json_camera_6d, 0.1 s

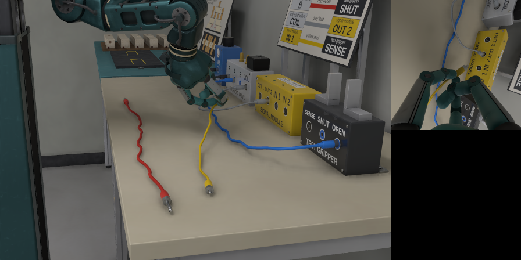R 48 -70 1087, 53 56 64, 83 -51 -23, 11, tips 0 -7 148, -19 -11 99, -11 6 150. Base. Camera 1145, 1 -96 -29
{"arm": {"position": [0.048, -0.070, 1.087], "rotation": [-0.198, -0.651, 0.733, 0.828, -0.512, -0.231], "gripper": 0.011, "thumb": [0.000, -0.007, 0.148], "index": [-0.019, -0.011, 0.099], "middle": [-0.011, 0.006, 0.150]}, "base": [0.000, 0.000, 0.000]}

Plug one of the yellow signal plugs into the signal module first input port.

{"arm": {"position": [0.065, -0.075, 1.097], "rotation": [-0.021, -0.696, 0.718, 0.832, -0.410, -0.374], "gripper": 0.000, "thumb": [0.000, 0.003, 0.142], "index": [-0.018, -0.011, 0.099], "middle": [-0.001, 0.000, 0.144]}, "base": [0.000, 0.000, 0.000]}
